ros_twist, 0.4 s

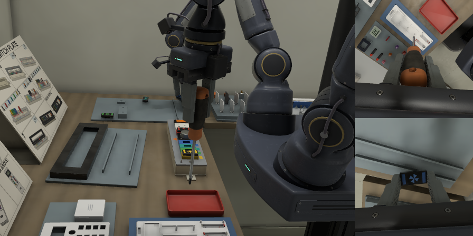R 299 -452 68, -15 -8 -99, 39 -92 1, 42. L 364 251 281, 0 0 -100, -79 -61 1, 33. Base. Camera 481 869 529, -12 -91 -38, -99 10 7

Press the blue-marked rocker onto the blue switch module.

right_twist: {linear: {x: 0.013, y: 0.179, z: 0.061}, angular: {x: 0.10, y: -0.14, z: 0.69}}
right_gripper: {position: 0.033}
left_twist: {linear: {x: 0.000, y: 0.001, z: 0.000}, angular: {x: 0.00, y: 0.00, z: 0.00}}
left_gripper: {position: 0.000}
cmd_vel: {linear: {x: 0.000, y: 0.000}, angular: {z: 0.000}}
